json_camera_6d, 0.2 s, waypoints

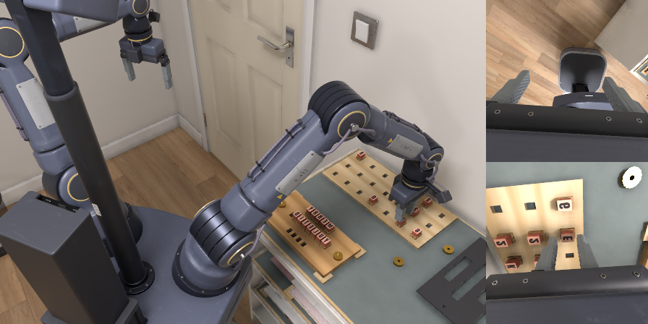R 429 136 1169, 5 73 69, -81 43 -40, 29. L -258 -227 1214, 5 73 68, 91 25 -33, 110. Base. Camera 984, -5 -73 -68
{"right": {"position": [0.429, 0.136, 1.169], "rotation": [0.585, 0.533, -0.611, -0.809, 0.434, -0.396], "gripper": 0.029}, "left": {"position": [-0.258, -0.227, 1.214], "rotation": [0.409, -0.640, 0.651, 0.911, 0.246, -0.332], "gripper": 0.110}, "base": [0.000, 0.000, 0.000]}

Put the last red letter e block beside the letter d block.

{"right": {"position": [0.428, 0.139, 1.171], "rotation": [0.585, 0.533, -0.611, -0.809, 0.435, -0.395], "gripper": 0.029}, "left": {"position": [-0.257, -0.227, 1.214], "rotation": [0.409, -0.640, 0.650, 0.911, 0.246, -0.332], "gripper": 0.110}, "base": [0.000, 0.000, 0.000]}
